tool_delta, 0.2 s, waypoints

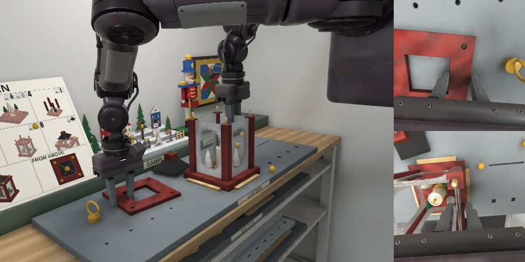R 100 228 931, 1 100 0, 65 -1 76, 22. L -196 360 732, 0 100 0, -76 0 -65, 36. Base. Camera 391, -1 26 97, 100 3 0

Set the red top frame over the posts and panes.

R500500493500500500500 L500500493500500500464 B500500500
